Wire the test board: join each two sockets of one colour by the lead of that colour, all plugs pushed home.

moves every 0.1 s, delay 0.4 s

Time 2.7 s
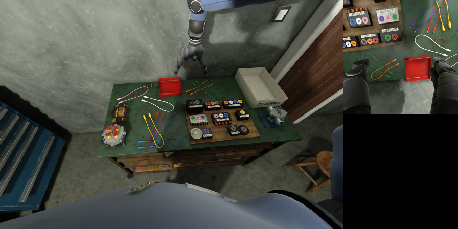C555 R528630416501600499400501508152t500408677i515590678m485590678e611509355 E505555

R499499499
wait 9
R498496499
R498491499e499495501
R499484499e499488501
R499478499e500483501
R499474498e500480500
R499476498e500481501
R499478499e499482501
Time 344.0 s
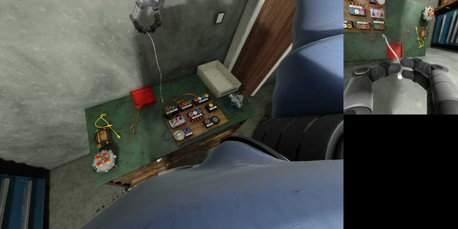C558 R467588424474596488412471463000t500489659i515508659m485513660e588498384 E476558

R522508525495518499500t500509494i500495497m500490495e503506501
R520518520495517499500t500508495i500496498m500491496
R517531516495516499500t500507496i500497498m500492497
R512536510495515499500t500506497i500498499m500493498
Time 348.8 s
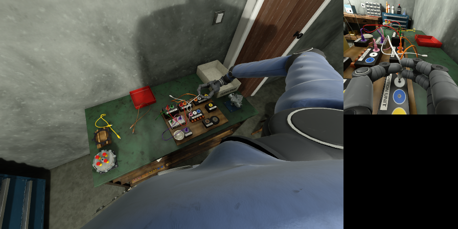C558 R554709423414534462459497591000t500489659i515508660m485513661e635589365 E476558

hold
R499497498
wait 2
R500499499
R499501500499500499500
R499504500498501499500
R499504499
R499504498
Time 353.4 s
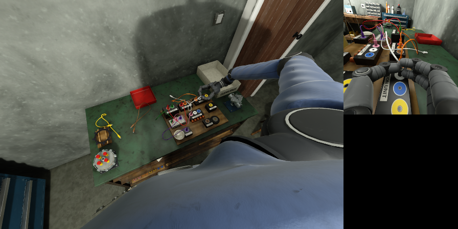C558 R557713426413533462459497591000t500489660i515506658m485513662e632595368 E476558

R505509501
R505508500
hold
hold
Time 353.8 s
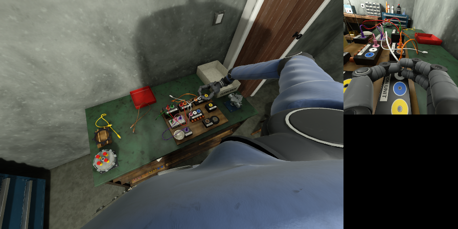C558 R556713426413533462459497591000t500489660i515506658m485513662e631595368 E476558

hold
R502504499
R500500499t500521484i500487493
R500499499t500514489i500493496m500486491
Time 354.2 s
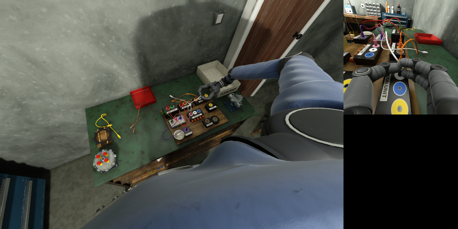C558 R557713426413533462459498591000t500489660i515506658m485513662e631595368 E476558

Rt500501495i500505500m500498495
Rt500491499i500513502m500506498
Rt500490499i500515502m500508498
Rt500490500i500514503m500509500
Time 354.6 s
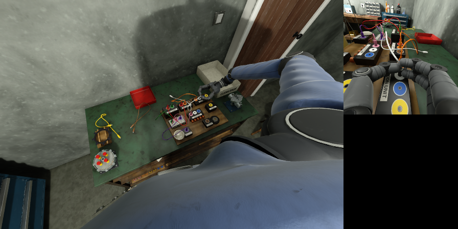C558 R556713426414533462459498591000t500489660i515506658m485513662e632594367 E476558

R499498498t500496500i500506501m500504500
Ri500501501m500501501
Ri500498500
hold
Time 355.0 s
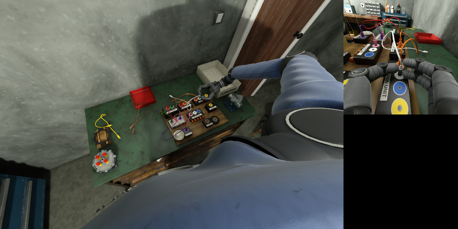C558 R556713425414534462459498591011t500482658i515516659m485516659e632593366 E476558

hold
hold
hold
R504486500t500499500i500501500m500501500
R507473502501500500500
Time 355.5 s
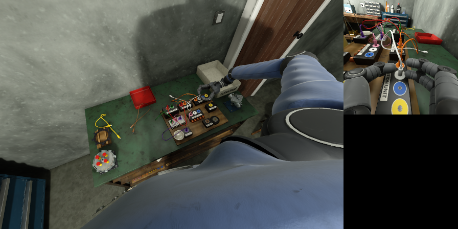C558 R556713425414534463459498591020t500478658i515520660m485520660e632593366 E476558

R504467502507498497500
R498468500513496493500i500501500
R496468500515495491500
R488469502520492488500e511467501
R478471504525488484500e507473500
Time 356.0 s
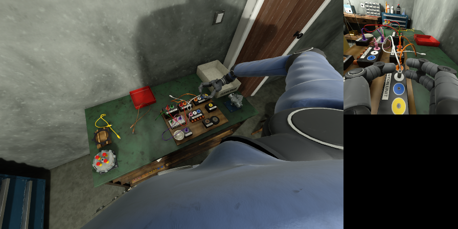C558 R558706425414535463459496591021t500477658i515521660m485521660e635589364 E476558

R470475504527484481500e500480504
R466481505528480479500e490485511
R463486506528477478500e478483523
R462490506525475477500
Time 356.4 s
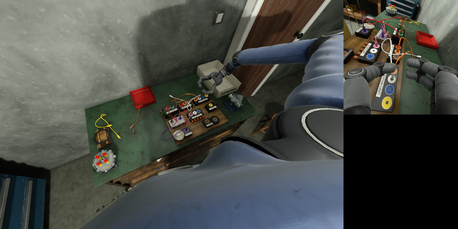C558 R555695427422554467451481585022t500477658i515521660m485521660e644572362 E476558

R461493506523472477500
R461495506520470478500
R460498506516468479500
R458501506513466481500e429487540
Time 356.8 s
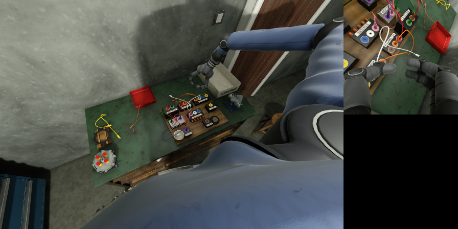C558 R541687430456588481419470550022t500477658i515522660m485521660e642563366 E476558

R458506507509465487500e433489533
R457512508504463494500
R460521507501463498500
R463529507501463499500
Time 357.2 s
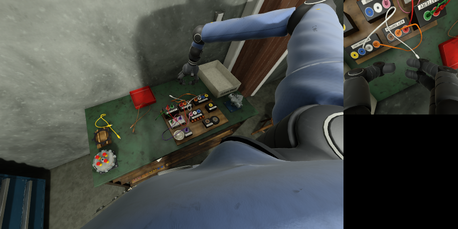C558 R528686433487599494401487506022t500477658i515522660m485521660e621556381 E476558

R468535507501467500500
R472539505501473500500e459518509
R478536504501482501500e467518506
R484530501501492501500
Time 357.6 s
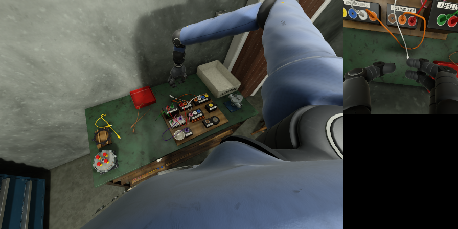C558 R509694438500600499416500445022t500477658i515522660m485521660e596554393 E476558

R491520500
R496507499
hold
hold
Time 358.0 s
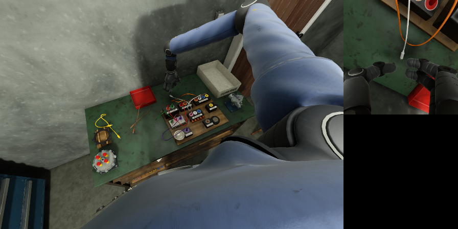C558 R498708440500600499440500420022t500477658i515522660m485521660e578560397 E476558

R499499499500500500500
R499499499
hold
hold
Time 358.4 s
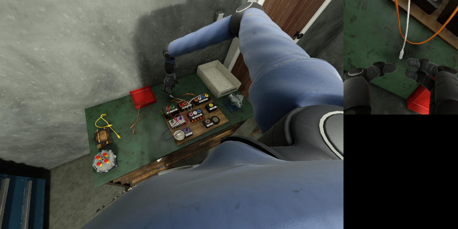C558 R496714441500600500441500420022t500477658i515522660m485521660e575564397 E476558

R503504496496503496500
R507509492492506491500
R507513491489508486500
R507514491487509484500
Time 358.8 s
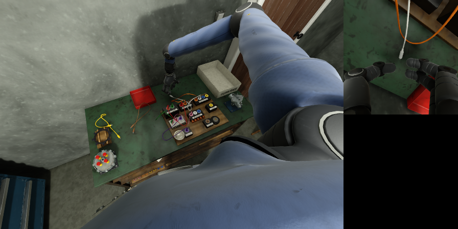C558 R496714441500600500441500419022t500477658i515522660m485521660e575564397 E476558

R506518490489507487500
R506521492493505491500
R505520494497503495500
R503516497
